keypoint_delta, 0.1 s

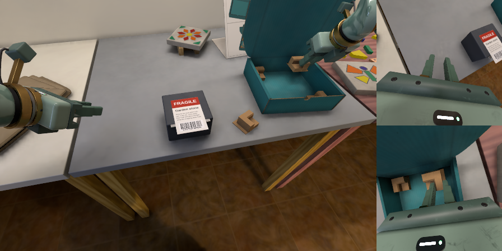R 397 327 524, -5 87 49, 100 1 8, 19. L -226 294 279, 30 71 64, 91 -1 -42, 24. Base. Head 0 52. Camera 410, 0 79 61, 100 0 0

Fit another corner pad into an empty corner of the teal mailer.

R500513499505500501496500500 L500500500
